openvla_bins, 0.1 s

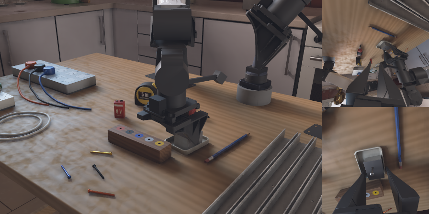R 55 60 731, 2 91 42, 70 29 -66, 56. L 220 -93 728, -61 72 34, -40 9 -91, 23. Camera 377, 0 -92 -39

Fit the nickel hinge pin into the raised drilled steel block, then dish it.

128 129 129 129 128 128 190 128 128 128 128 128 128 78
